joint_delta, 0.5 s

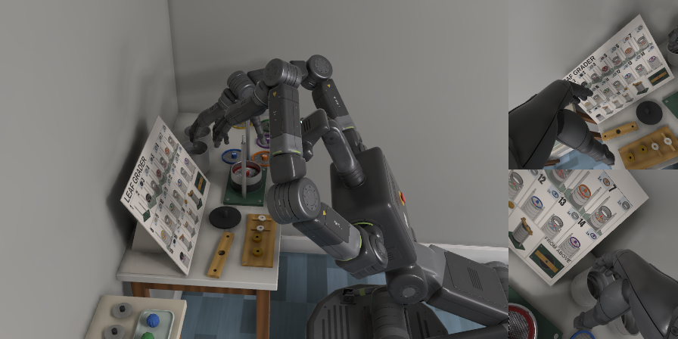R joints -5 134 54 99 107 -64 33, 609 -228 143, 1 -2 -100, 98 22 0, 89, tips 15 -5 125, 21 100 125, 4 99 125, -12 98 122, -27 96 107. L joints 168 20 -71 77 99 -115 61, 476 70 350, 0 0 -100, -100 0 0, 96, tips 15 12 123, 21 -106 124, 4 -106 125, -13 -107 122, -28 -104 102. Torso joints 30. Base. Camera 343 1272 1132, 7 -81 -59, -100 -8 0

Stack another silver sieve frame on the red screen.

R406522506351535534366507t500487495i500512495m500514497r500514496l499514492 L501500500500501499501500 B500500500
